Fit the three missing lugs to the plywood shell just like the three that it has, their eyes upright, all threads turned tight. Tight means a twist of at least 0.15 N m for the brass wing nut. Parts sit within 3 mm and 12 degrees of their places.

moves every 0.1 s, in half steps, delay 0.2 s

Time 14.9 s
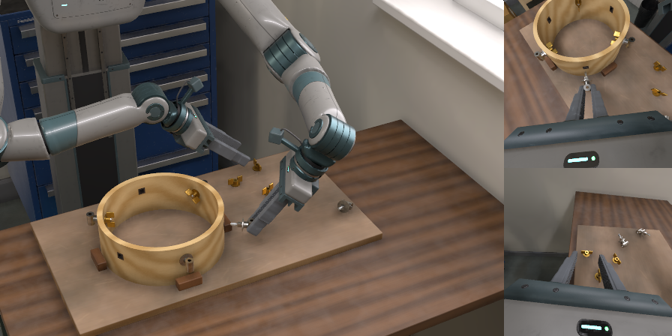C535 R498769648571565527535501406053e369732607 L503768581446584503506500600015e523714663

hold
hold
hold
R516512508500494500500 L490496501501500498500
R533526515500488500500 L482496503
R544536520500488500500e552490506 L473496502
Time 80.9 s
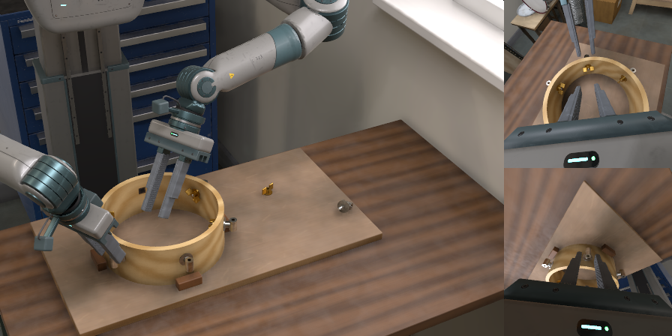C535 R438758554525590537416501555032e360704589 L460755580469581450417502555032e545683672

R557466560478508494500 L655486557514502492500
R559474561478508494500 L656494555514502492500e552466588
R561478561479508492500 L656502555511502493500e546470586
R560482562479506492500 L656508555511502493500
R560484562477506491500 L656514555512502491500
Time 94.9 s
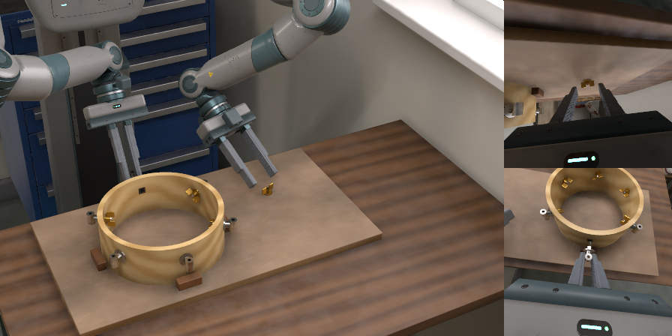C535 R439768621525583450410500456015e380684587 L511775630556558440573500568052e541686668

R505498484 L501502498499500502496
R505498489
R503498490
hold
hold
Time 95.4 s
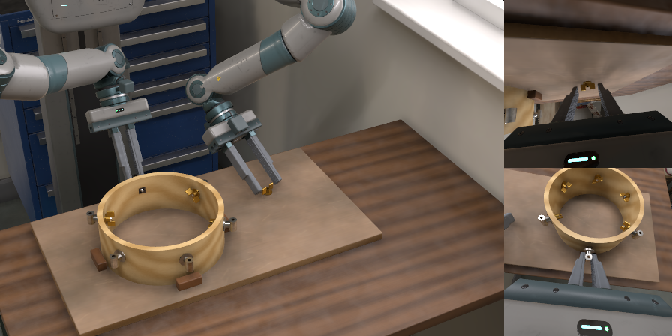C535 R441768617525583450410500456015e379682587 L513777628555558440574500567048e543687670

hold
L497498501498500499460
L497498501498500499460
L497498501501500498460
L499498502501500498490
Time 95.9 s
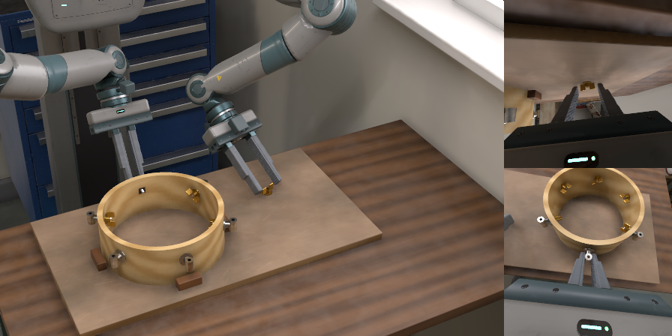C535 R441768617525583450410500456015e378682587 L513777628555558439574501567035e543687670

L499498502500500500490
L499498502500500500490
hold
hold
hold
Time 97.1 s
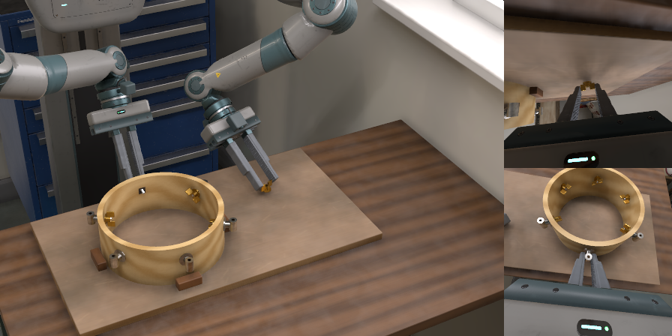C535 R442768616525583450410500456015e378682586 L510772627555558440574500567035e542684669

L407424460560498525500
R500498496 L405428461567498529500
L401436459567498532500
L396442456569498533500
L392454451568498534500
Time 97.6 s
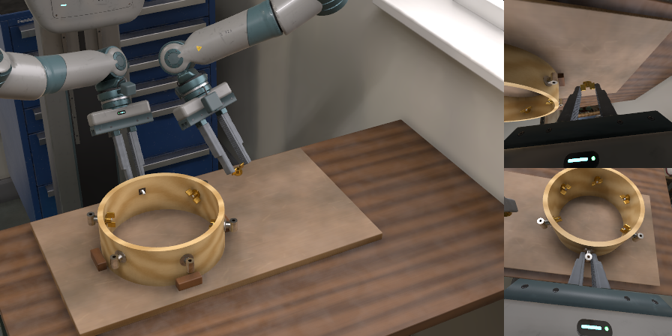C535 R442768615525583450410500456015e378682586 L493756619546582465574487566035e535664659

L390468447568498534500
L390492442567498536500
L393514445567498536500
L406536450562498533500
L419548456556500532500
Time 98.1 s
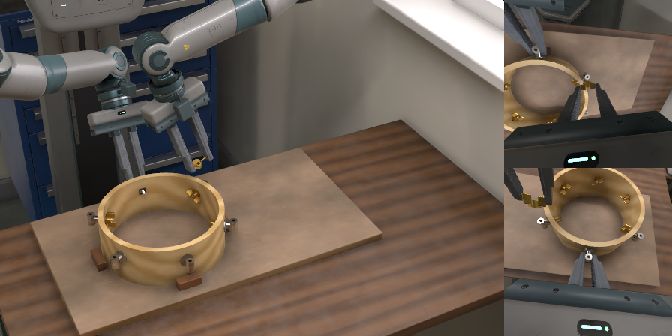C535 R442768615525583450410500456015e378682586 L471750608525596510577474558035e519662646

L433556464549500527500
L446558474544500524500
L454560479540498522500
L463554487535498519500
L470548496530498516500
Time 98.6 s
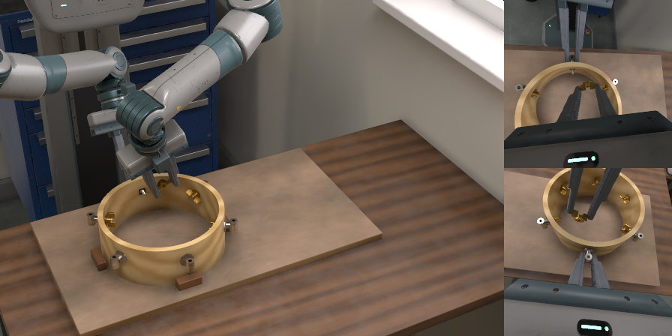C535 R442768615525583450410500455015e378682586 L456759599504588547583471547035e496680635

L480534502522500511500
L490520505
hold
hold
hold
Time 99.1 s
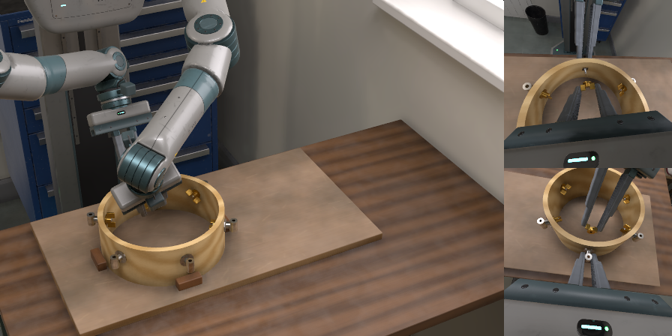C535 R442768615525583450410500455015e378682586 L451767597495578562586471543035e481690633

hold
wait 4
L501498505
hold
hold
hold
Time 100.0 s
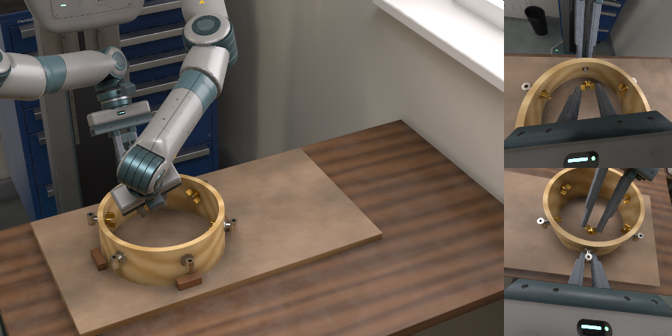C535 R442768615525583450410500455015e378682586 L451768598496578562586471542035e481690633

L495498511499500506500
R502498497 L490498520495500511500e542496512
L487496529495500511500e551494512
L487496532498498508500e541494509
L487496529e527500509
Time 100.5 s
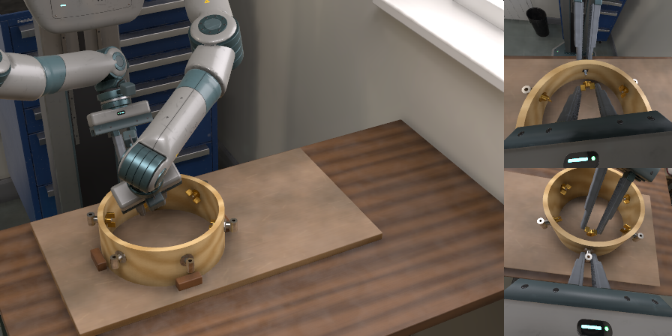C535 R442768615525583450410500455015e378681586 L450768600493579560587475543035e487689634

L491498523
L491498518
L493498515
hold
hold
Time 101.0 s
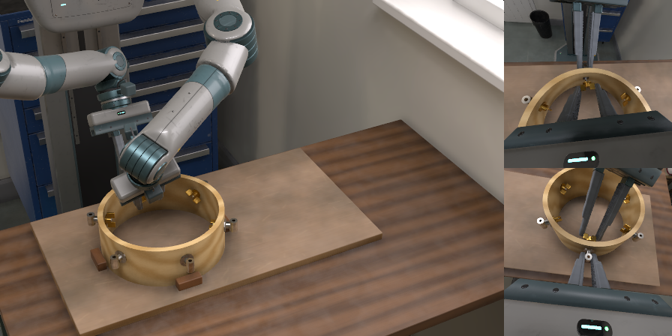C535 R442768615525583450410500455015e378681586 L448767604491579560587477544035e492689636

hold
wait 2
L498498508
L497498512
L497498512
L498498511498502503500
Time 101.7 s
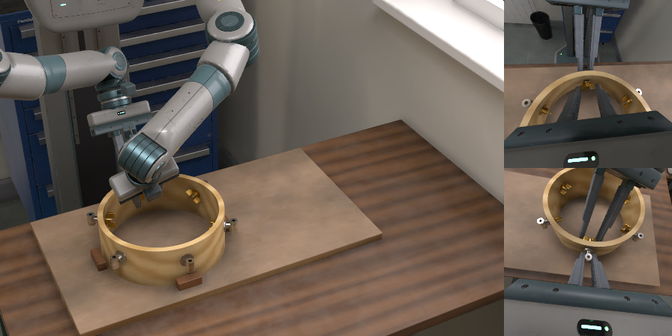C535 R442768615525583450410500456015e378681586 L447767605491579560587476544035e493689636

L497500510493502515500
L497500510488502528500
L497500510484502537500
R501496494 L497498510483502543500e574520536
L497498510483502543500e573524542
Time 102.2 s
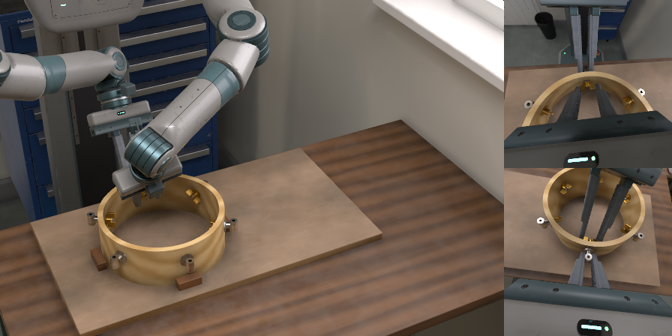C535 R442768615525583451411501455015e378681586 L447767605482582555589489545035e501690639

R501496494 L498498508482502541500e565524539
L501498503489502530500
L504498498
hold
hold
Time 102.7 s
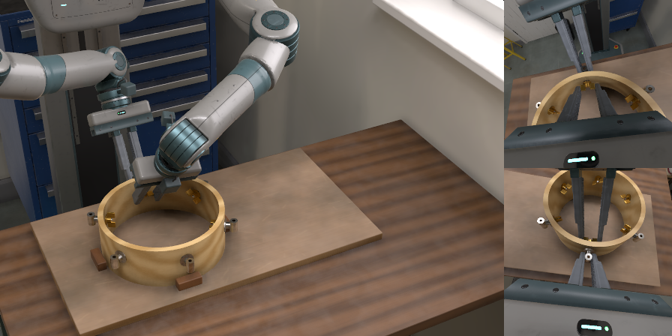C535 R442768615525583451411500455015e377681586 L447767605462581546588516544035e513694647

L502500497
L504500498
hold
hold
L503500499498500499510
hold
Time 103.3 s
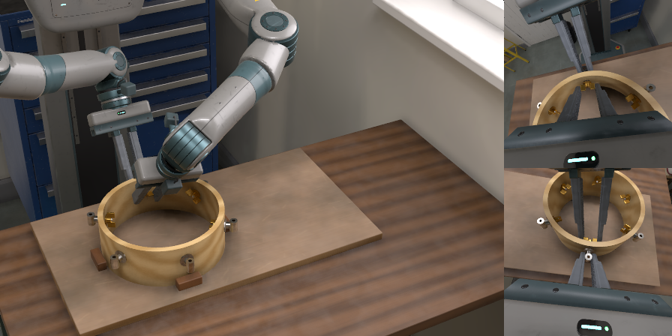C535 R442768615525583450410500455015e378681586 L447767605461580546588517544035e513694646

L501498503
L499498502
L505498489
L513496475501500498500
L521488477503500490500
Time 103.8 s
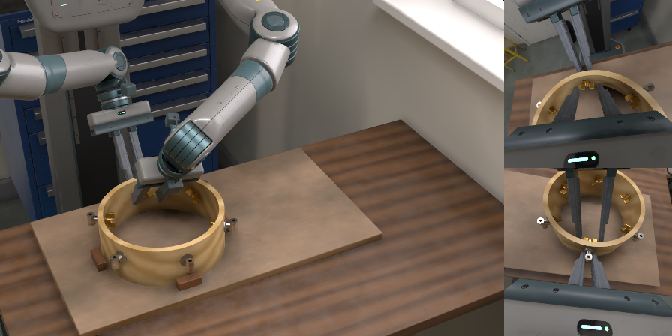C535 R442768615525583450410500455015e378681586 L447767605462580546588517544045e513694646

L522482490509500482500
L521476504510500476500
L520478510510500476460
L511482513507500481460
L501490517503502490467
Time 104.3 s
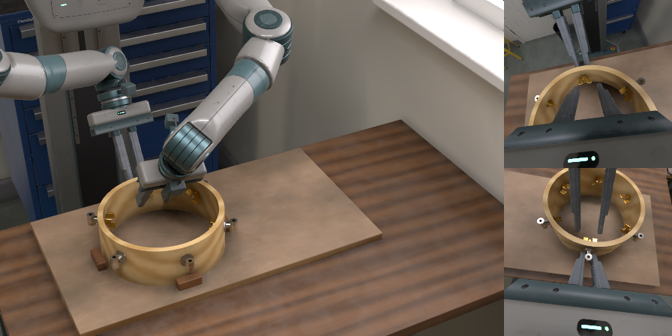C535 R442768615525583450411500455015e378681586 L451765602469581549589507545045e509690643

L495496520
L491498523e506496501
L491498518
L494500513
L503506511
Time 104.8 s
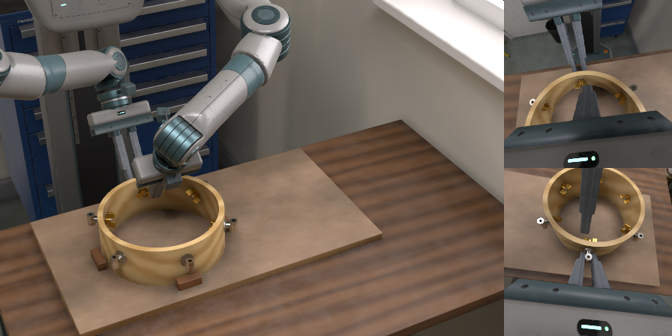C535 R442768615525583450410500455015e378681586 L451763605474582551590500544000e510688643

L512516512
L511540509
L506558506
L496558500
L484546495
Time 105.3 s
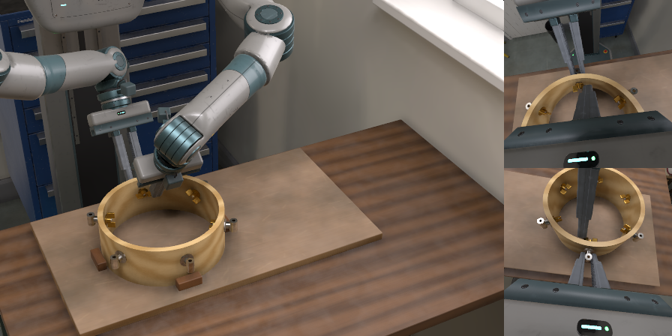C535 R442768615525583450410500455015e377681586 L452767607474582552590500544000e510691644

L461526483
L441510474e433506471
L441494474
L453480481
L475456492
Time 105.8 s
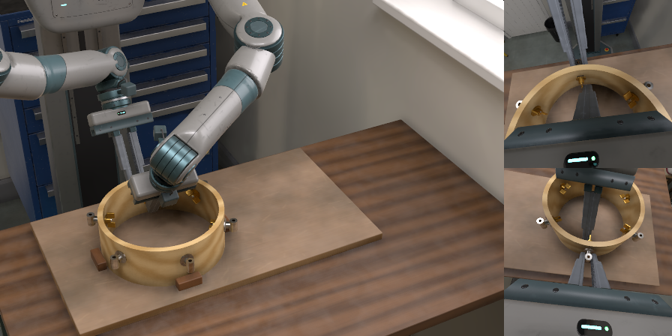C535 R442768615524583450410500456015e378681586 L447774604474582552590500544000e501695641

L489438498
L503438507
L515450514
L538468523
L557486530e554490523
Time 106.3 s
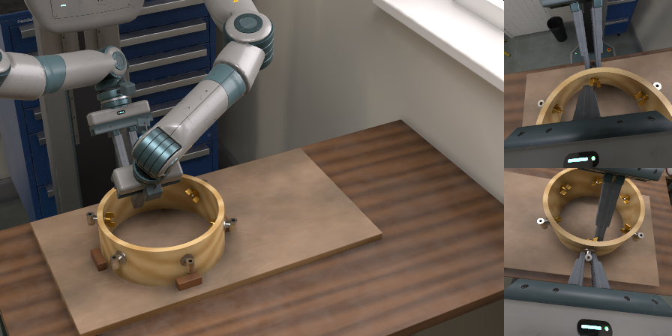C535 R442768615525583450411500455015e378681586 L443766602474582551590500544000e502690640

L557504530e548498525
L547516524
L526540516
L509560508
L496560502
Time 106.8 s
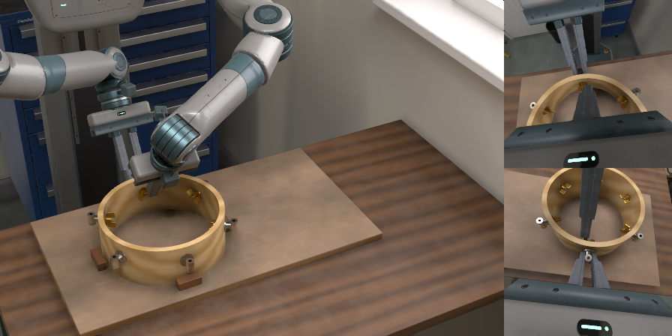C535 R442768615525583451410500456015e377681586 L452765607474582551590501544000e511690644

L482546496501500498500
L460526485
L440508475e432506470
L440496475e436496471
L452482483
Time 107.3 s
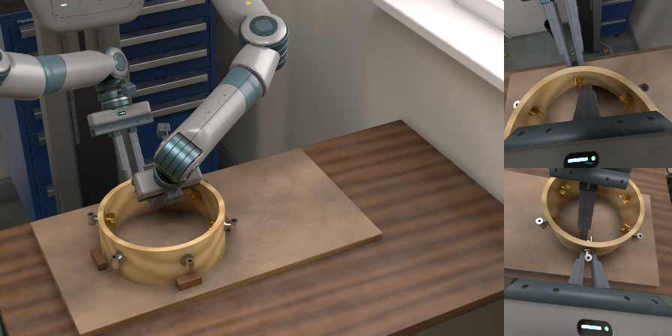C535 R442768615524583450410500456015e378681586 L449774606474581552590500544000e504695642

L473458491
L488438497
L496444500
L498464503
hold
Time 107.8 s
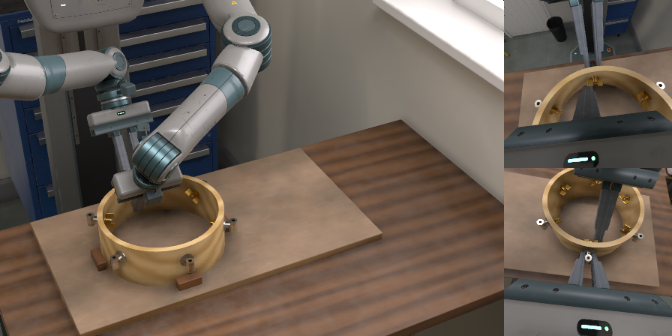C535 R442768615525583450410500456015e378681586 L442768602475582552590500544000e500691639

hold
L501498503
hold
L504494505
L511486509
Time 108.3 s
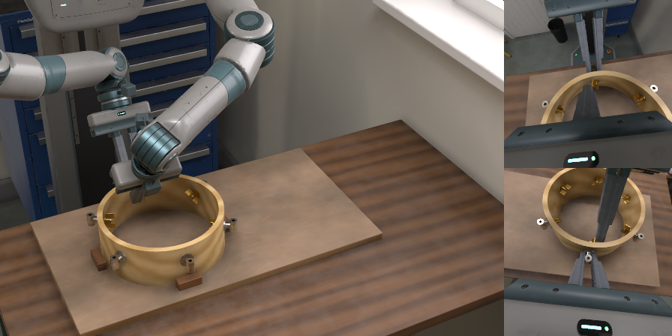C535 R442768615525583450410500455015e377681586 L442765602474582552590500544000e501690639

L527484517
L552486527
L560496532e556496527
L552508529e543500522
L534528521
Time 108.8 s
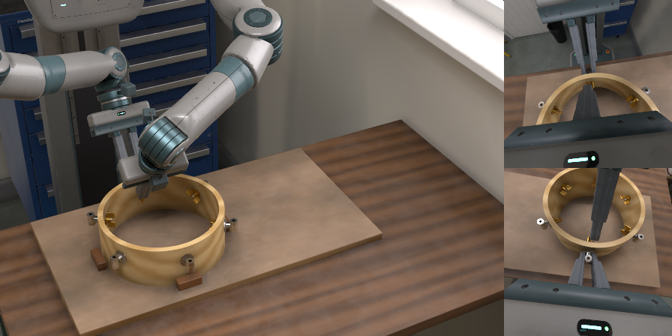C535 R442768615525583450411501455015e377681586 L448763605474582551590500545000e508689642

L514552511
L502560504
L489554498
L470534491
L448516478
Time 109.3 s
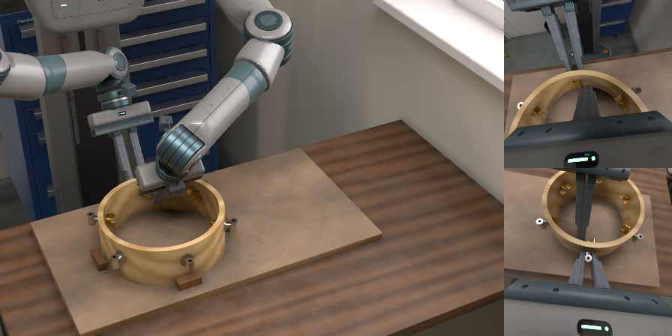C535 R442768615525583450410500456015e377681586 L452772607474581552590500544000e509694644

L438500474
L445490478e445494476
L463470487
L480446495
L495436501
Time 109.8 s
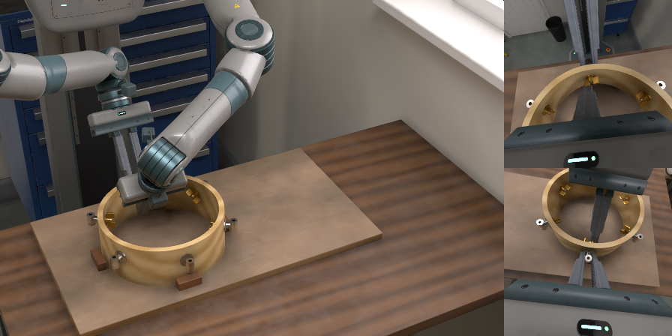C535 R442768614525583450410500456015e378681586 L443773603475582552590500544000e500694640

L506442509
L525458517
L551478528
L560494532e554494523
L555508529
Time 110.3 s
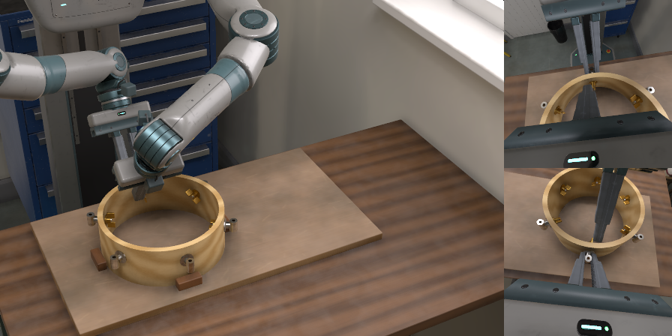C535 R442768615526583450411501455015e378681586 L445764604475582551590500544000e505689641

L536526522
L516550512
L500560504
L489554498
L471536490
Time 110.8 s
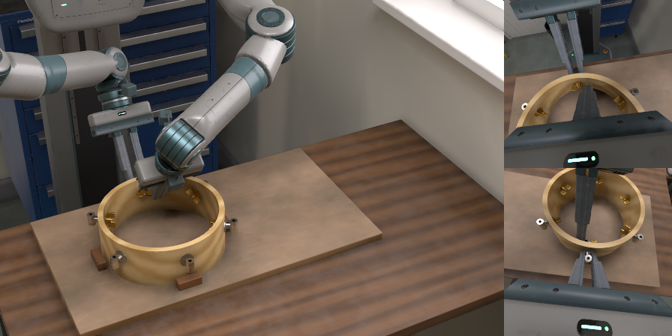C535 R442768615525583450410500456015e377681586 L452770608474582552590500545000e510692644

L448516478e440510475
L438500474e433500468
L445488478
L463470487
L480446495
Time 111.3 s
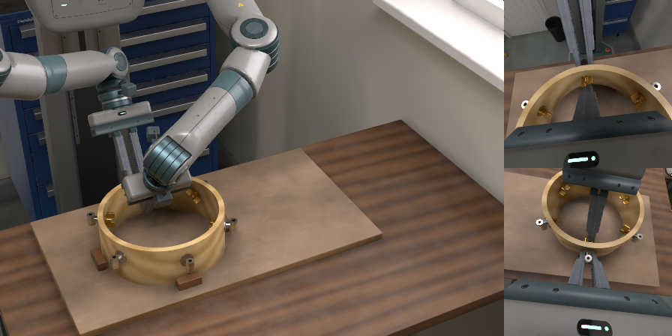C535 R442768614525583450410500456015e378681586 L444774604475582552590500544000e501695640

L495434501
L506442509
L524458519
L551476528
L560494532e554496526
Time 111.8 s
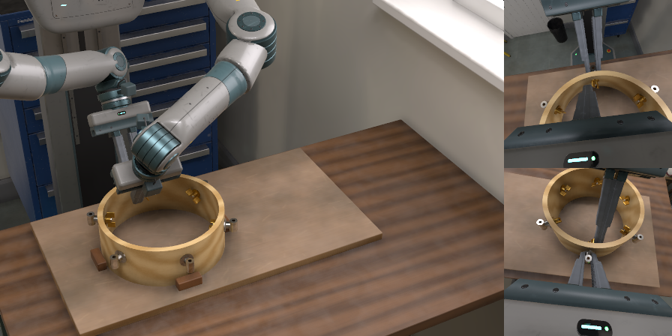C535 R442768615525583450410500455015e378681586 L443764603475582551590500544000e503690640

L552504527e540498519
L536512522
L516514512
L509518508
L506520506
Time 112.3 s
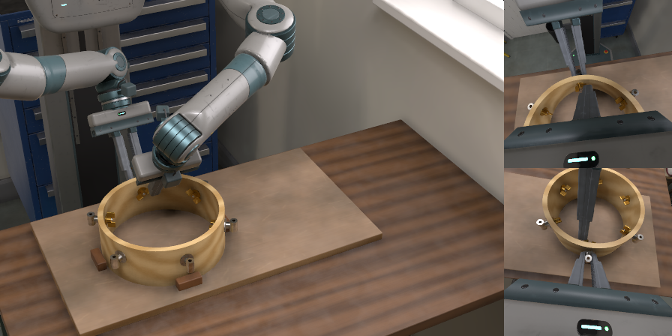C535 R442768615525583450410500455015e377681586 L451764608474582551589501545000e511689644

L504518505
L502514504
hold
hold
hold
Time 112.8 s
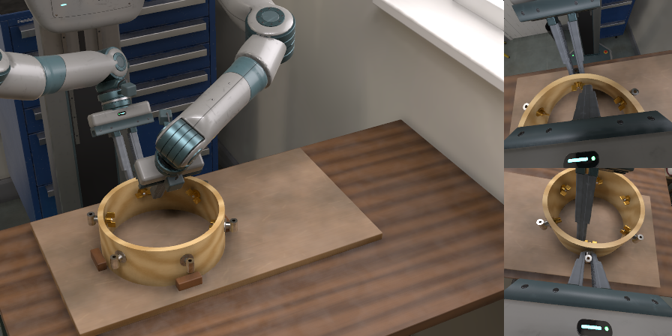C535 R442768615525583450410500455015e377681586 L452766608474581552590501544000e511690644

hold
L501510503
hold
L501512503
hold
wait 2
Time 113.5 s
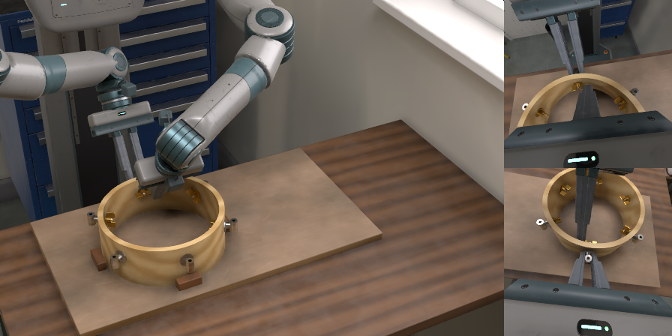C535 R442768615525583450410500456015e377681586 L452767608474581552590501544000e511691644

hold
L501512503
L501516503
hold
hold
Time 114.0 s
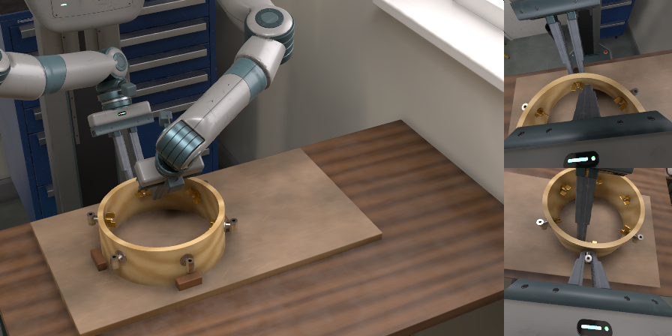C535 R442768615525583450410500456015e377681586 L452767608474581552590501544000e511691644

hold
L500512504
hold
hold
L501504503
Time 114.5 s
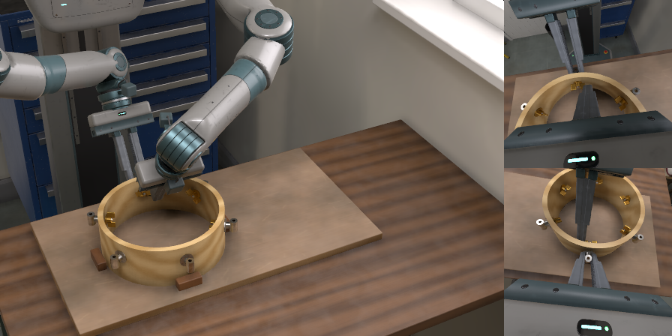C535 R442768615525583450410500456015e377681586 L452768608474581552590501544000e510692644

L502498501500500500500
L507498488
L513498475499500502500
L504500470496500507500
L491498473491500515540
L478498482488500521540
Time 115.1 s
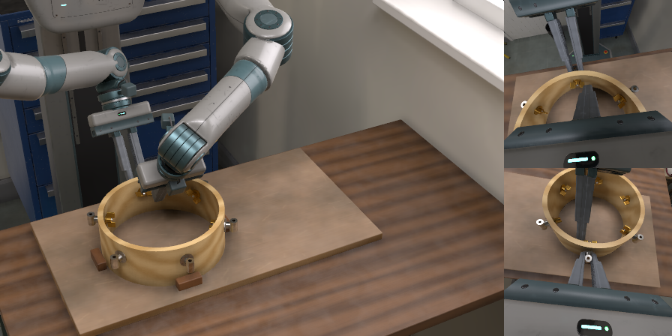C535 R442768614525583450410500455015e377681586 L453768605473581552590501544000e509692644

L475498487487498522531
L476496493489498519500
L483498497492498514500e509504505
L489498498e502500501
hold
